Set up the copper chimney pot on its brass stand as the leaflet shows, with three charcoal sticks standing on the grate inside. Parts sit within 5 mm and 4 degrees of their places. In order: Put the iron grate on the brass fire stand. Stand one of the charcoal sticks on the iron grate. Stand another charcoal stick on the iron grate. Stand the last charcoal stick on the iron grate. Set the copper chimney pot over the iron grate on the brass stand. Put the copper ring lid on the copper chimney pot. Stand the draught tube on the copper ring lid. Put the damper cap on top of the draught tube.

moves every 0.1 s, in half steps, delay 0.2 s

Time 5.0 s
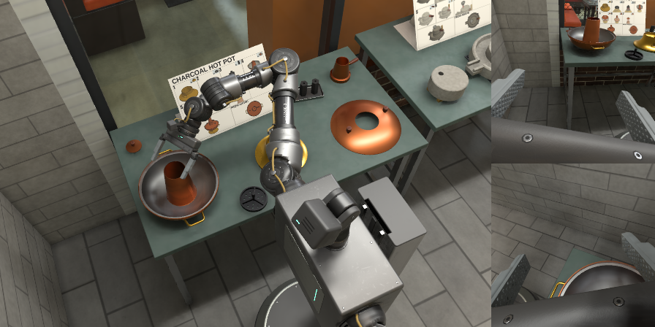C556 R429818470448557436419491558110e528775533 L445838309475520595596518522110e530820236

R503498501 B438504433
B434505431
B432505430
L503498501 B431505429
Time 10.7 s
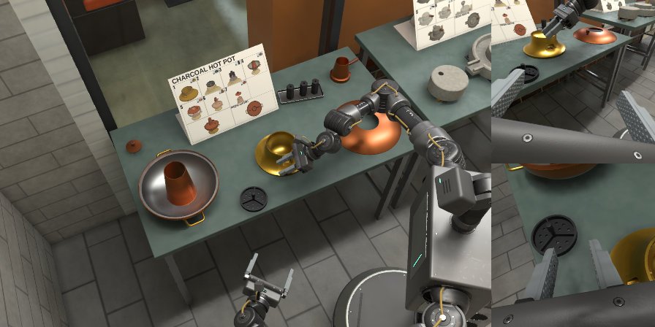C556 R512873494420559493490498599038e609836547 L506853395534520592591518463110e534835287

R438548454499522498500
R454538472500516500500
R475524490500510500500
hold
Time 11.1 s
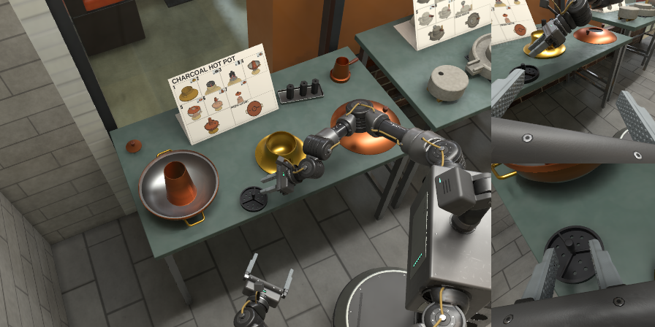C556 R495884481421560506508500600038e587846530 L506853395534520592591518463110e534835287

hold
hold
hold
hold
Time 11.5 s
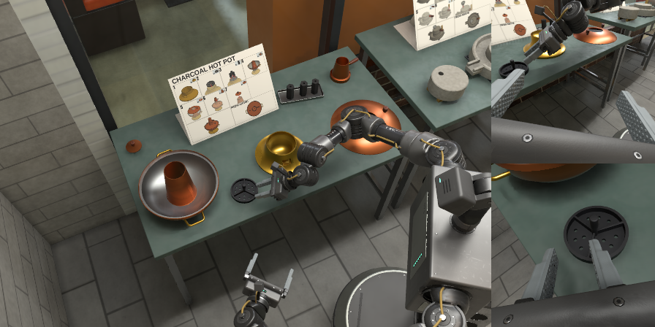C556 R493886480421560509510500599038e586847529 L506853395534520592591518463110e534835287

R486498519498502501500
R470496538499502503500
R450494563
R440494574500500504500
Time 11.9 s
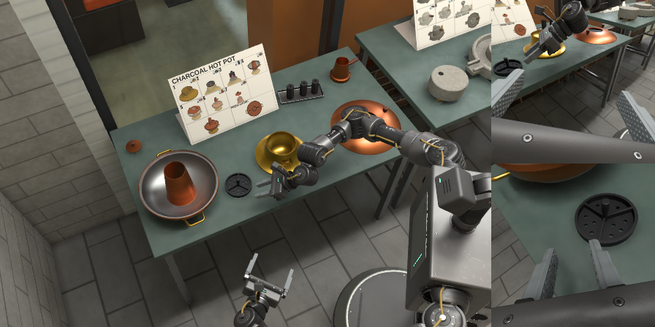C556 R491886482421560509511500599038e586846530 L506853395534520592591518463110e534835287

R444496564
R457504544500498504500
R477506520
R493504507
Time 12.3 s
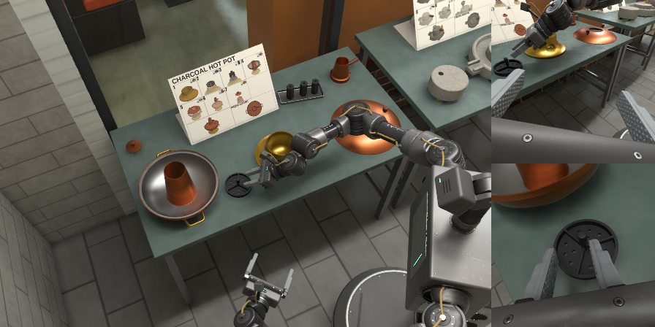C556 R480885495419558509511500599038e587844531 L506853395534520592591518463110e534835287

R500500500
hold
hold
R484518501
